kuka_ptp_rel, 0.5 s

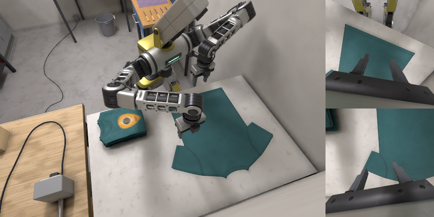R joints 128 41 -115 89 -62 92 -126, 467 -224 167, 0 0 -100, 21 98 0, 67. L joints 134 23 -102 117 130 -79 74, 288 35 157, 0 0 -100, 22 98 0, 57. Torso joints 242. Base. Camera 675 -508 856, -45 33 -83, 63 78 -3

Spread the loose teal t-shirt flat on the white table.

R: PTP_REL {A1 -4.92, A2 4.27, A3 -4.59, A4 -2.88, A5 -4.34, A6 -5.33, A7 -3.77}
R: GRIP(47.2)
L: PTP_REL {A1 -4.25, A2 -15.71, A3 -1.29, A4 -0.97, A5 -4.95, A6 10.53, A7 7.32}
L: GRIP(42.0)
SET_torso({t1 0.8})
